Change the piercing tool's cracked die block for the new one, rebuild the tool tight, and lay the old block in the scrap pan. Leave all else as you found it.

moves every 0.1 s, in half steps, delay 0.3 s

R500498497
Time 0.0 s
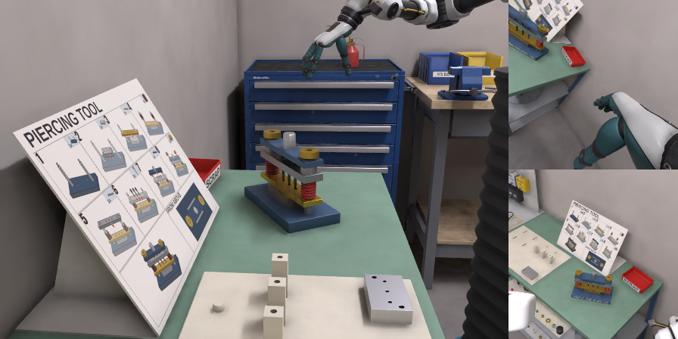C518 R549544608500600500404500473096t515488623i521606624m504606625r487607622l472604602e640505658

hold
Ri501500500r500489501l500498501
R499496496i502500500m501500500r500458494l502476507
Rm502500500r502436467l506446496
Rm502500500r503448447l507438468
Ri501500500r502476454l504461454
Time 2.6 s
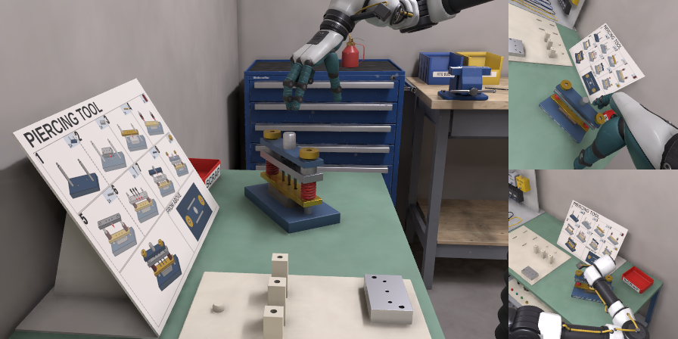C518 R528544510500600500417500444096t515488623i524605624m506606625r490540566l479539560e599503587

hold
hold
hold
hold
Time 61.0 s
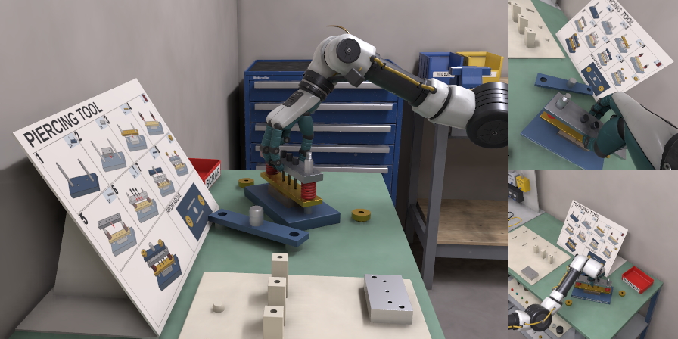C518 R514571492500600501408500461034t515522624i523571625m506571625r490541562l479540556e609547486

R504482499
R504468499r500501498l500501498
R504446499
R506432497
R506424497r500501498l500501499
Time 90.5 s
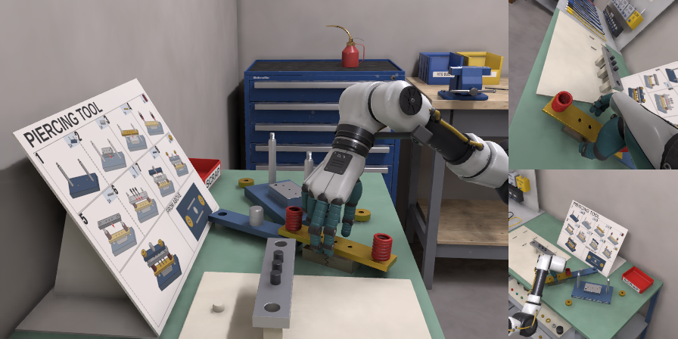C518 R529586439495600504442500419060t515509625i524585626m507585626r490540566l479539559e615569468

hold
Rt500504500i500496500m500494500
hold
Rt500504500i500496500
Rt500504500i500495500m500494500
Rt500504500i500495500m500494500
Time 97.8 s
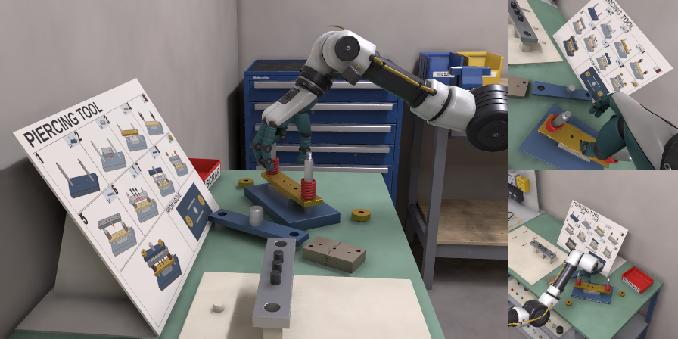C518 R510567485500600503406501465054t515512625i523581625m506581626r490540562l479540557e605547478

R482498397500516503500r500500502
R492498395500516503500
R501498393500516500500
R505498391500516500500
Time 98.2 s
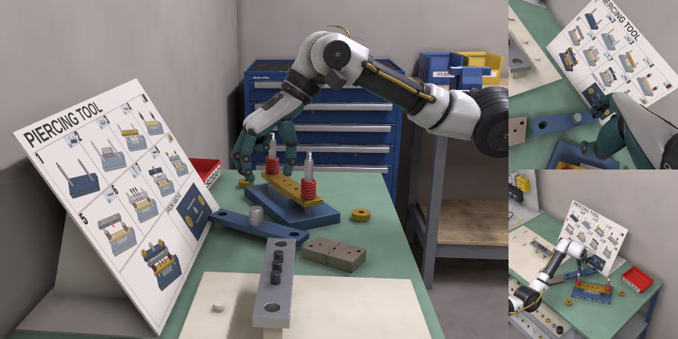C518 R502567464501600502403501475053t515512625i523581625m506581626r490540565l478539559e599545460

R508498391500516500500
R509498393499516501500
R509498393499516501500
R508498394500514500500
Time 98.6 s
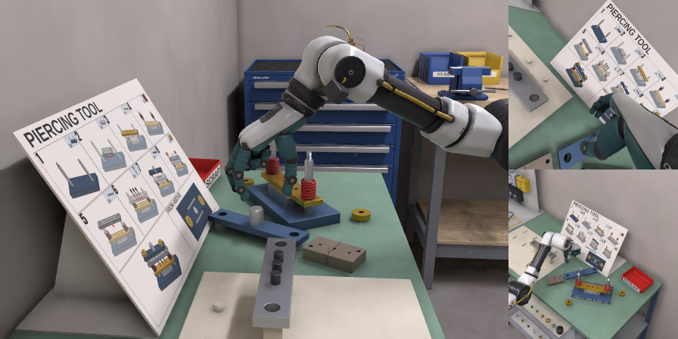C518 R501567442501600502401501487053t515512625i523581625m506581626r490540566l479539560e599547444

R508498394500514500500
R508498394499514501500
R509500398499514501500
R509496415499512501500
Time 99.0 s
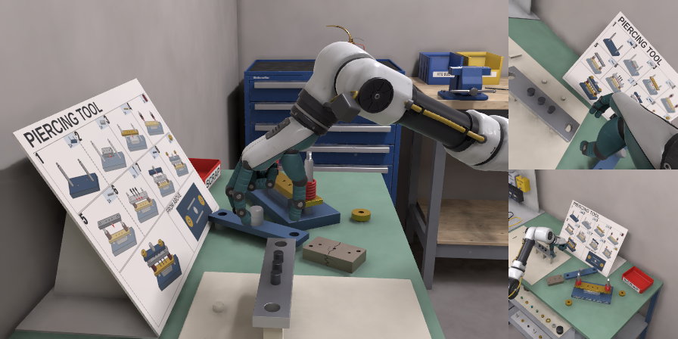C518 R502568419501600501400501499053t515512625i523581625m506581626r490540566l479539560e601545429

R508496436500508500500
R506496466500504500500
hold
hold
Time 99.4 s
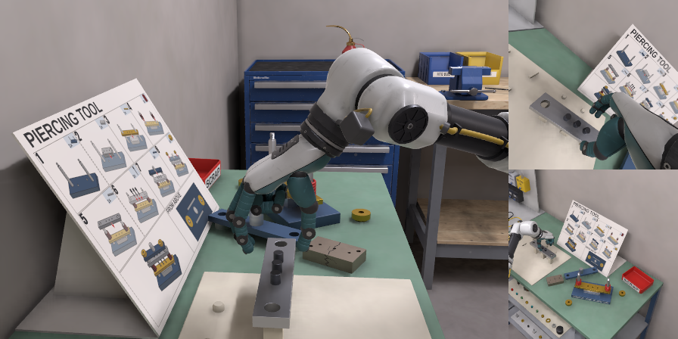C518 R503568398500600500400500508053t515512625i523581625m506581626r490540566l479539560e603538416

hold
hold
hold
R506498500
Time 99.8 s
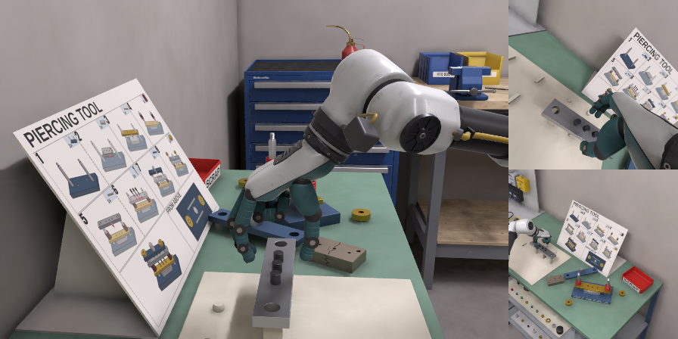C518 R504568394500600500401500510053t515512625i523581625m506581626r490540566l479539560e604535413

hold
hold
hold
R503510500500502500500
R503526500499504501500
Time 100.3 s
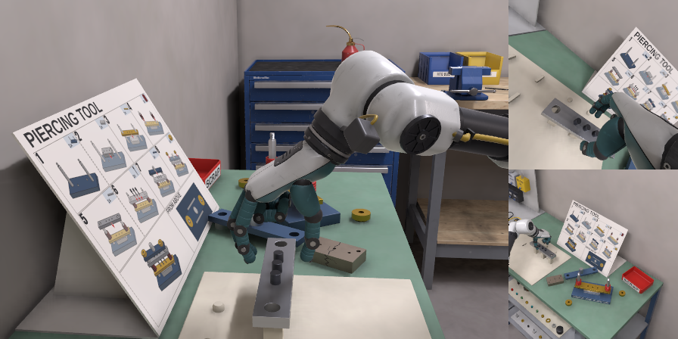C518 R504568394500600500401500510053t515512625i523581625m506581626r490540566l479539560e604536413

R503534500
R503530500
R503518500
hold
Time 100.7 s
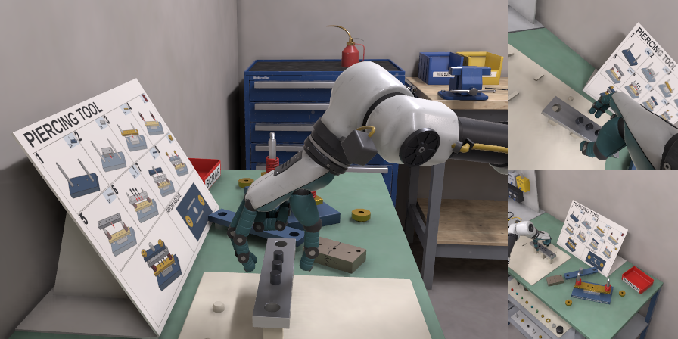C518 R504572394500600500401500512053t515512625i523581625m506581626r490540566l479539560e604537413

hold
hold
hold
hold
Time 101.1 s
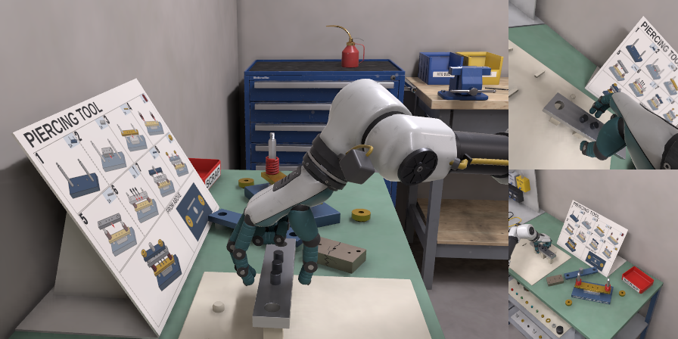C518 R503576394500600500401500512053t515512625i523581625m506581626r490540566l479539560e605539414

Rt500505500i500495501m500494500
hold
Ri500495500
Rt500504500i500494500m500494500
Rt500504500i500494500m500494500
Rt500504500m500494500
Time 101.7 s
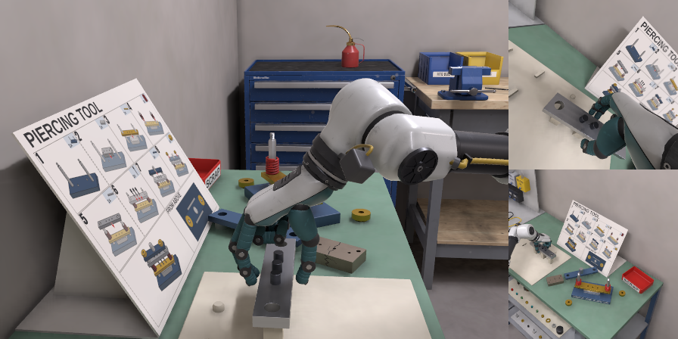C518 R503576394500600500401500512045t515516625i523577626m506576626r490540566l479539560e605539414

Rt500505500m500499500
Rt501507499i500496499m500496498
Rt502520495i499489497m500489496r500501498l500500498
Rt503532489i498483495m500483493r500500497l501500497
Rt503534488i498482495m499482493
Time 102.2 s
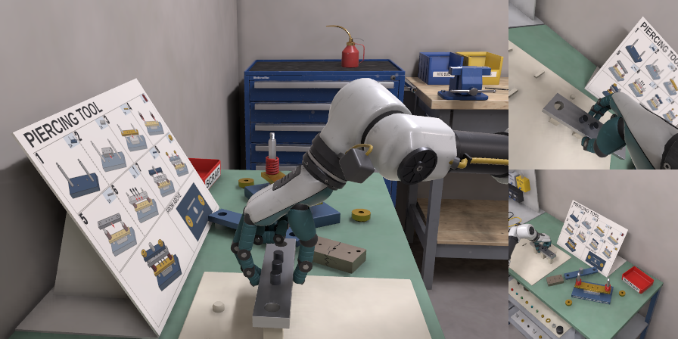C518 R503576394500600500401500512036t515520625i524572626m506572626r490540566l479539560e604539414

Rt503535488i498481495m499481493r500500497l501501497
Rr500500497
R504492499l500500498
R506482500r500500497l500500498
R506468500
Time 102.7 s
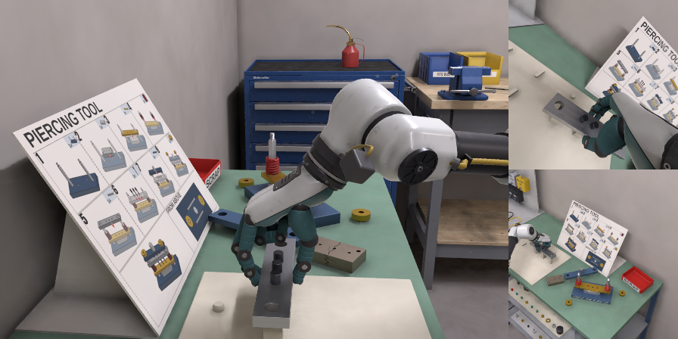C518 R503576394500600500401500512034t515522624i523570625m506571625r490540562l479540556e605539414

R504448499r500501497l500501498
R504430499
R506420500
R506420503r499501499l500501498
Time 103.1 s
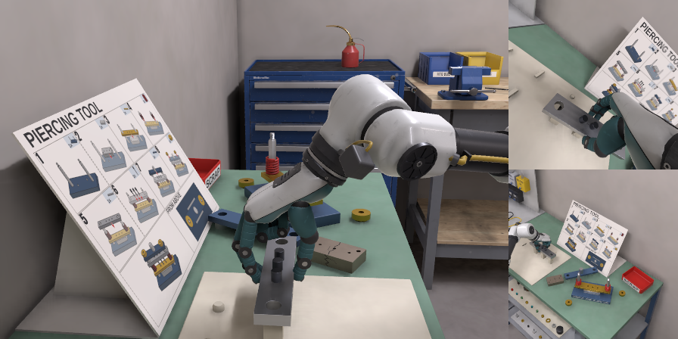C518 R503574394501600500401501512034t515521624i523570626m506570626r490540559l479540554e605539414

R507420516
R508426534
R511446562500492500500r500501499
R515470586500484500500
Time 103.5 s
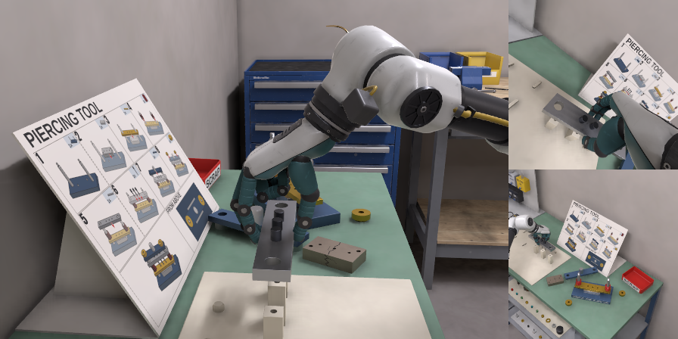C518 R503560394500600500401500512034t515521624i523570626m506570626r490541557l478541552e603532413

R516490605501482499500
R518492609501482499500
R516490608500484500500
R518490606500484500500
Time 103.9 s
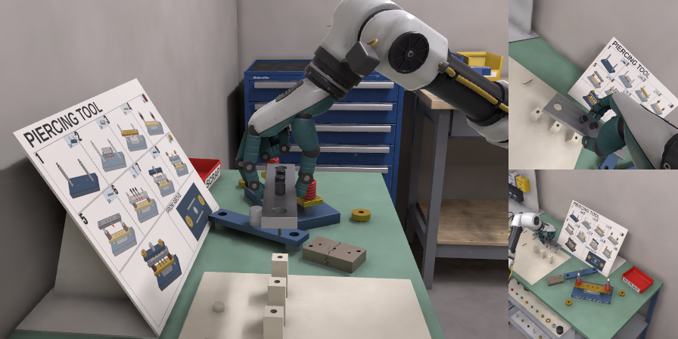C518 R505552409500600500400500505034t515521624i523570626m506570626r490542556l478542551e601536419

R518490606500484500500
R518492609501482499500
R516492610501482499500
R516490608499484499500
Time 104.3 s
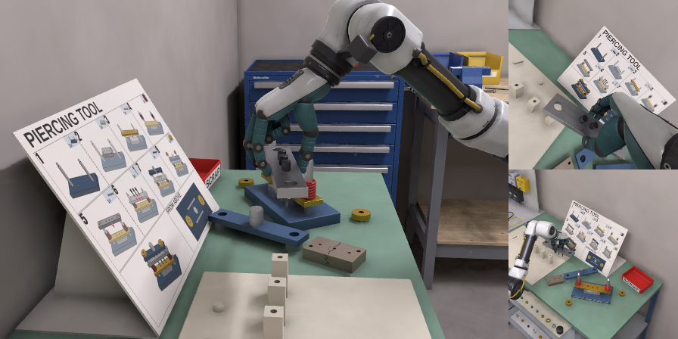C518 R508552432500600500400500493034t515521624i523570626m506570626r490542556l478542551e600545436

R518490609499484499500
R516490608500484500500
R516492608500484500500
R516490608500484500500
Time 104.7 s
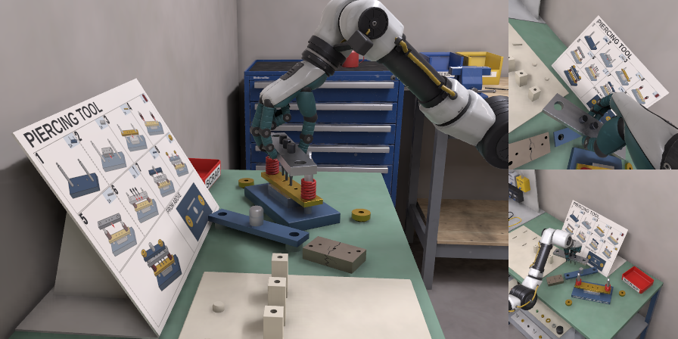C518 R510552455501600500402501480034t515521625i523570626m506570626r490542556l478542551e600547455

R516490599500484500500
R515494586500486500500
R514504571500490500500
R512510555501492501500
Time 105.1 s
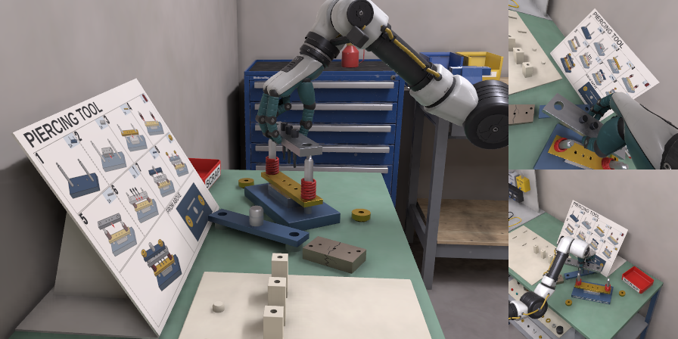C518 R513552478501600500405501468034t515521625i523570626m506570626r490542556l478542551e602544473

R510506533
hold
hold
hold
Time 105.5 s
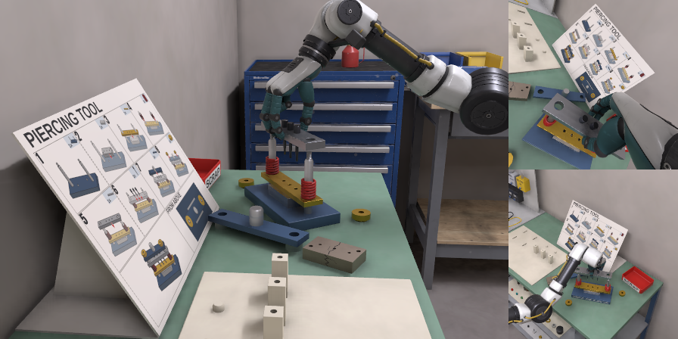C518 R514555492501600500408501461034t515521625i523570626m506570626r490542556l478542551e605540482

hold
hold
R507488499
hold
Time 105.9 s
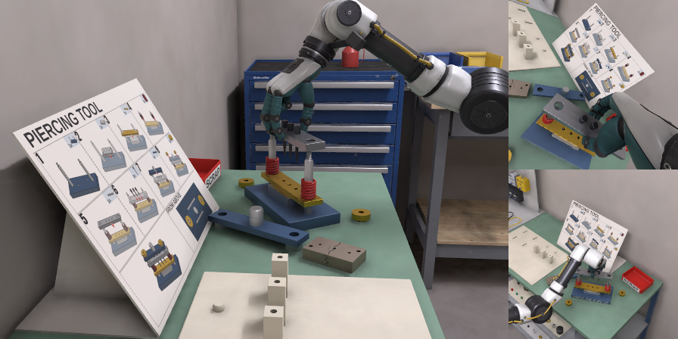C518 R514555493501600501408501461034t515521625i523570626m506570626r490542556l478542551e605539483

hold
hold
R503500494499500499500
R501508493
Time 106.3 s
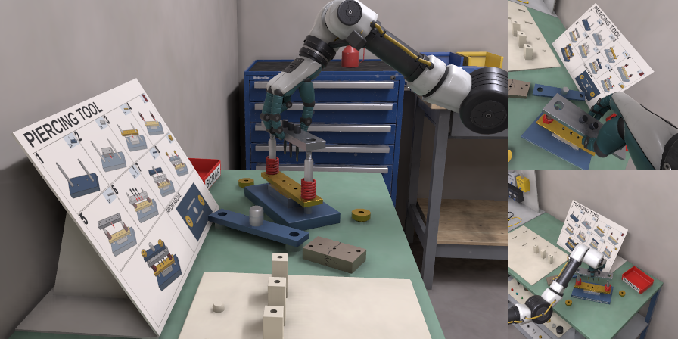C518 R514555493501600501408501461034t515521625i523570626m506570626r490542556l478542551e605540483

R503514494499500499500
R504516499
R506518500
R506518500
R507522499
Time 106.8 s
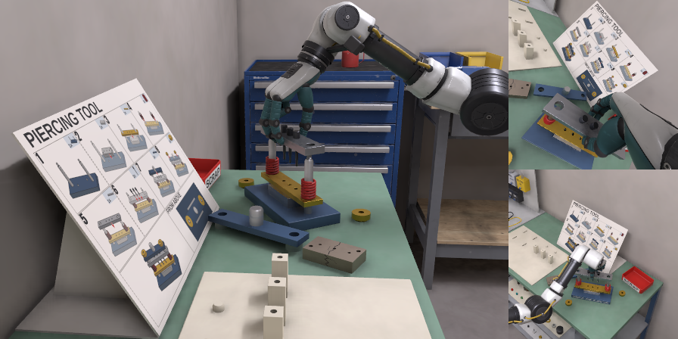C518 R514558492502600500408502461034t515521625i523570626m506570626r490542556l478542551e605540483

R506528497
R506522497
R506514497
R506506497
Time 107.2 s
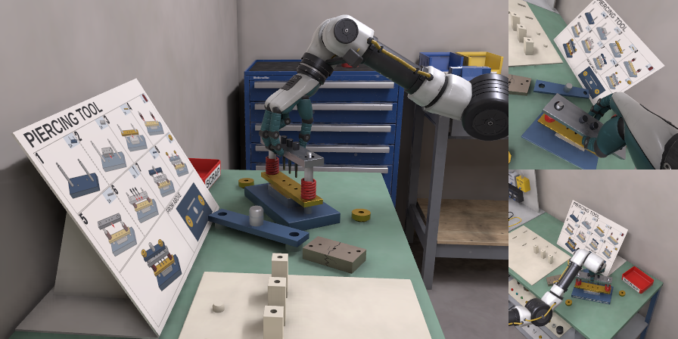C518 R514564492502600500408502461034t515521624i523570626m506570626r490542556l478542551e607543484

R506504497
hold
R506494497
hold
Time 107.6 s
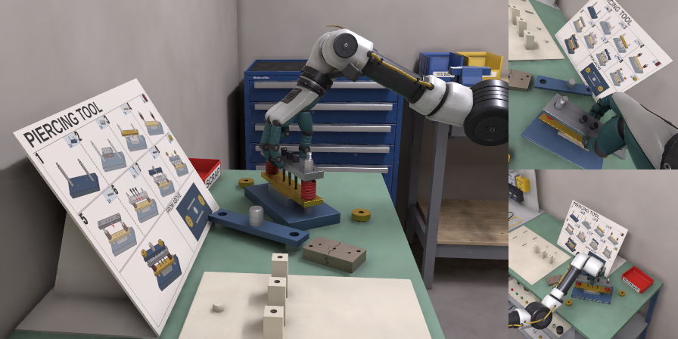C518 R514569492502600500408502461034t515521624i523570626m506570626r490542556l478542551e608546485

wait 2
R506498497t502519496i499491498m500491498
Rt500501500i500500501m500499500
Rt500498500i500502500m500502500
R506496497t500496500i500504500m500504500
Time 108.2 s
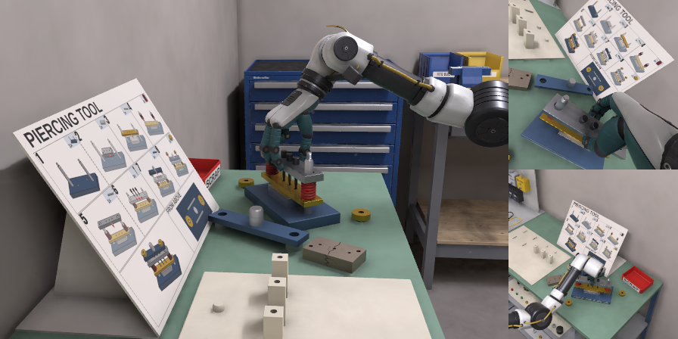C518 R514570492502600499408502461034t515521624i523570626m506570626r490542556l478542551e608546485

R507486499t501491499i500510499m500510499r500499502l500499501
R506474500i500510499m500510499r500497503l501497503
R503466500t500496500i500506500m500506500r500499506l501498505
R504468499i500501500m500501500r500499504
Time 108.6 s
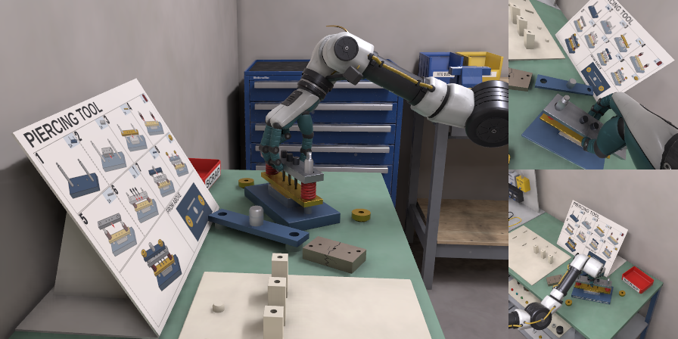C518 R514570492502600499408502461041t514518625i523573626m506573626r490542556l478542551e608546485

R504478499t500502500r500500503l500500502
Rr500500502l500501503
Rr500500502
Rr500500502l500500503
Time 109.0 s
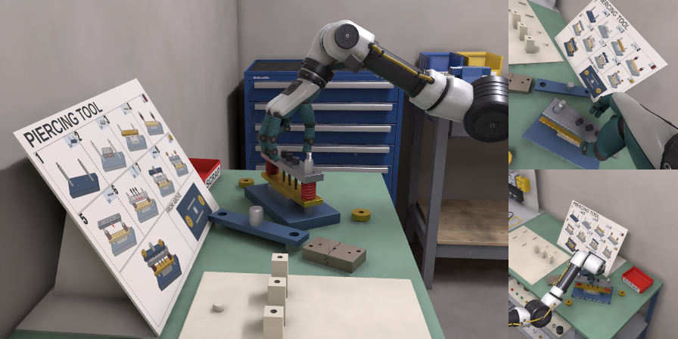C518 R514565492502600500408502461054t515512624i523581626m506581625r490540562l479539556e607544484

Rr500500502
Rr500500502
hold
hold
hold
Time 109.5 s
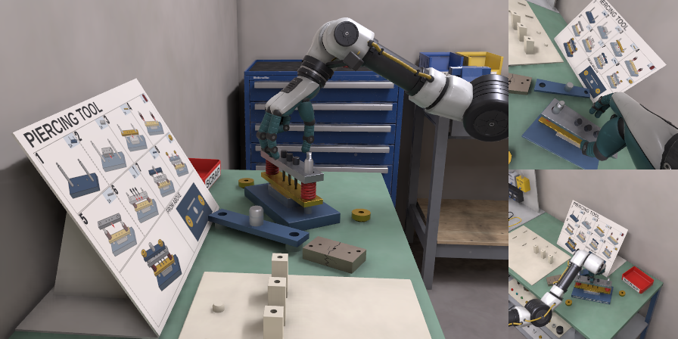C518 R514564492502600499408502461052t515513624i523581626m506581625r490540565l478539559e607543484

R504492499
R504482499e499482496
R504466499e500464494
R504452499500500503500e500448494
R504444499e500440492
R504438499e496434487
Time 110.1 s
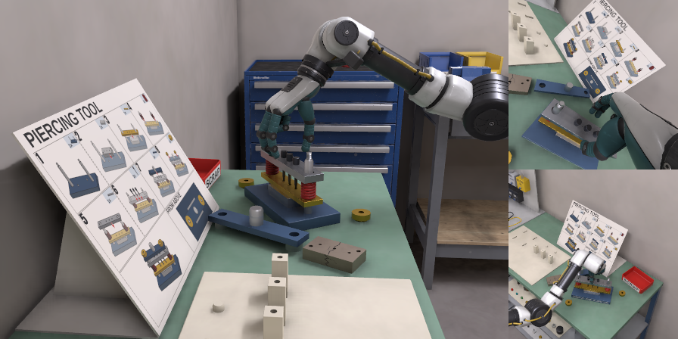C518 R514563492502600499408502461052t515513624i523581626m506581625r490540566l478539559e606542484

R503444497e494438489
R503454497e497446491
R504460499e500450494
R504458499e500448494
